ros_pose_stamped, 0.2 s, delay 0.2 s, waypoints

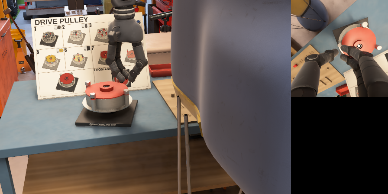R 551 168 147, 1 -1 -100, 72 70 0, 5, tips 0 -15 177, 15 12 178, -15 13 178. Camera -428 410 534, 87 -26 -42, -30 -95 -2
pose: {position: {x: 0.5512, y: 0.1682, z: 0.1471}, orientation: {x: 0.388, y: 0.922, z: -0.004, w: 0.005}}
gripper: {position: 0.0046}
thumb: {thumb_x: 0.0000, thumb_y: -0.0145, thumb_z: 0.1766}
index: {index_x: 0.0152, index_y: 0.0123, index_z: 0.1782}
middle: {middle_x: -0.0152, middle_y: 0.0129, middle_z: 0.1779}

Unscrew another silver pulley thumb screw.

pose: {position: {x: 0.5520, y: 0.1629, z: 0.1437}, orientation: {x: 0.470, y: 0.883, z: -0.003, w: 0.003}}
thumb: {thumb_x: 0.0000, thumb_y: -0.0148, thumb_z: 0.1766}
index: {index_x: 0.0152, index_y: 0.0126, index_z: 0.1783}
middle: {middle_x: -0.0152, middle_y: 0.0130, middle_z: 0.1778}
